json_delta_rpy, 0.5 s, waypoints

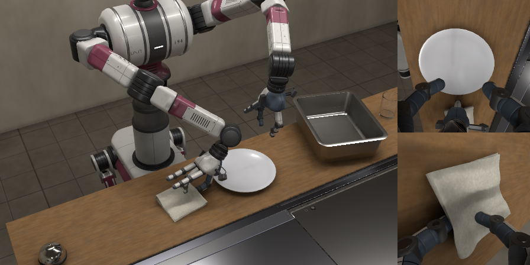R 614 -94 26, 3 -65 -76, 3 -76 65, 23, tips 0 -19 143, 23 101 131, 0 22 146, -23 99 132. L 618 193 193, 0 -14 -99, 100 0 0, 48, tips 0 33 145, 23 -102 129, 0 -32 147, -23 -100 131. Camera 1728 -638 1231, -70 36 -61, 47 89 -1

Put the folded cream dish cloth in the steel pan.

{"right": {"position": {"x": -0.7, "y": 30.1, "z": 44.0}, "rotation": {"roll": 12.7, "pitch": 0.6, "yaw": 0.1}, "grip": 0.29, "thumb": {"thumb_x": 0.0, "thumb_y": -9.2, "thumb_z": 1.7}, "index": {"index_x": 0.0, "index_y": 1.6, "index_z": -1.5}, "middle": {"middle_x": 0.0, "middle_y": 3.7, "middle_z": 0.3}, "ring": {"ring_x": 0.0, "ring_y": 2.7, "ring_z": -2.6}}, "left": {"position": {"x": 0.2, "y": 0.1, "z": -0.4}, "grip": 0.37, "thumb": {"thumb_x": 0.0, "thumb_y": 0.4, "thumb_z": 0.0}, "index": {"index_x": 0.0, "index_y": -1.0, "index_z": -1.0}, "middle": {"middle_x": 0.0, "middle_y": 0.2, "middle_z": -0.4}, "ring": {"ring_x": 0.0, "ring_y": -3.0, "ring_z": -2.9}}}
